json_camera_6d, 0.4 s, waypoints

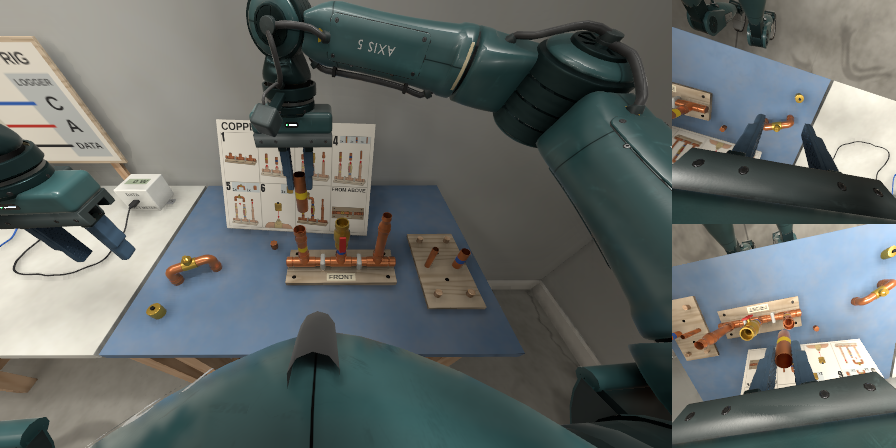R -64 -75 396, -2 72 69, -100 2 -5, 21. L -339 39 324, -1 69 72, -100 4 -5, 52. Base. Head -4 46. Camera 500, 0 -69 -72
{"right": {"position": [-0.064, -0.075, 0.396], "rotation": [0.053, 0.695, -0.717, -0.998, 0.023, -0.051], "gripper": 0.021}, "left": {"position": [-0.339, 0.039, 0.324], "rotation": [0.070, 0.722, -0.688, -0.998, 0.044, -0.055], "gripper": 0.052}, "base": [0.000, 0.000, 0.000], "head": [-0.069, 0.803]}

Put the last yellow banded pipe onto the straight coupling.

{"right": {"position": [-0.067, -0.061, 0.414], "rotation": [0.053, 0.698, -0.714, -0.998, 0.018, -0.057], "gripper": 0.000}, "left": {"position": [-0.338, 0.039, 0.324], "rotation": [0.069, 0.722, -0.688, -0.998, 0.044, -0.054], "gripper": 0.052}, "base": [0.000, 0.000, 0.000], "head": [-0.070, 0.803]}
